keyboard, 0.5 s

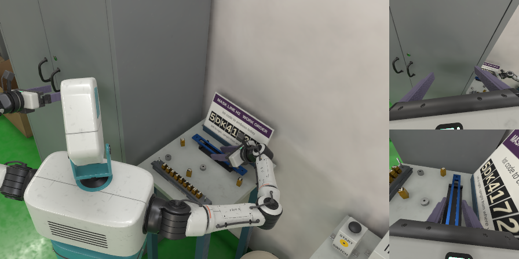R 170 1380 1207, -56 63 54, 70 0 72, 48. L -405 1001 1134, 57 37 73, 82 -34 -47, 128. Base. Camera 1405, 4 72 70, 100 -5 0

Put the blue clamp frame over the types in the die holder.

R> r9 x48
